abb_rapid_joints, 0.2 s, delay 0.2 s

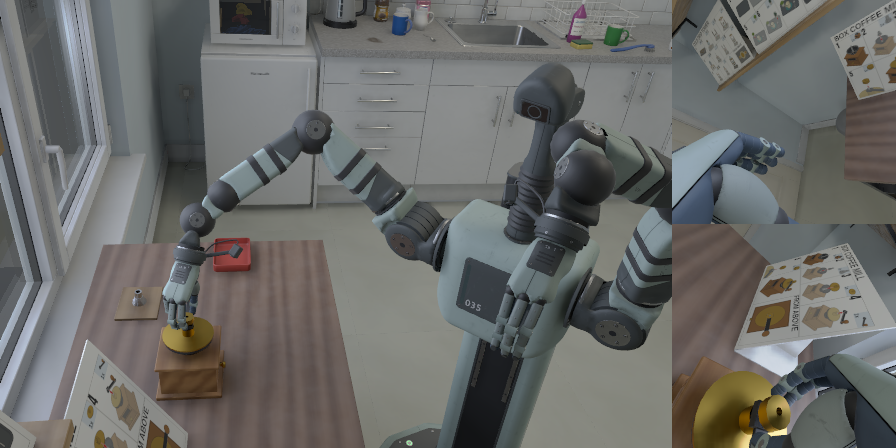R joints 168 48 -30 92 -2 -34 -68, 449 -514 166, -2 0 -100, 95 30 -2, 33, tips 12 17 104, 20 62 105, 6 62 105, -8 34 55. L joints 170 9 51 74 74 -49 -33, 450 108 505, 0 0 -100, -100 0 0, 81, tips 13 10 103, 18 -89 104, 3 -89 105, -11 -90 102. Torso joints 645. Base. Camera 1088 230 1023, -71 -45 -54, -57 82 7
T_ROB_R: MoveAbsJ [168.0,48.1,-30.2,92.3,-1.8,-33.6,-67.6], vmax, fine, tool0;
T_ROB_R: g_MoveTo 32.9;
T_ROB_R: Set_thumb [12.5,16.5,104.0];
T_ROB_R: Set_index [19.9,62.0,105.4];
T_ROB_R: Set_middle [5.5,62.0,104.7];
T_ROB_R: Set_ring [-8.2,33.6,55.1];
T_ROB_L: MoveAbsJ [169.8,9.0,50.9,73.9,74.3,-48.7,-33.3], vmax, fine, tool0;
T_ROB_L: g_MoveTo 80.6;
T_ROB_L: Set_thumb [12.6,10.3,103.3];
T_ROB_L: Set_index [17.7,-89.0,104.3];
T_ROB_L: Set_middle [3.4,-89.5,105.3];
T_ROB_L: Set_ring [-10.5,-90.1,102.1];
Set_torso [645.0];
Set_base [0.0,0.0,0.0];

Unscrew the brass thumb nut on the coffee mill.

T_ROB_R: MoveAbsJ [159.6,26.6,-33.6,108.2,1.3,-4.1,-14.1], vmax, fine, tool0;
T_ROB_R: Set_thumb [12.0,16.4,104.0];
T_ROB_R: Set_index [19.9,62.2,105.4];
T_ROB_R: Set_middle [5.2,62.3,104.6];
T_ROB_R: Set_ring [-8.2,33.7,55.0];
T_ROB_L: MoveAbsJ [169.8,9.2,51.2,74.3,74.2,-48.3,-32.9], vmax, fine, tool0;
Set_torso [646.4];
Set_base [-0.1,0.1,0.0];
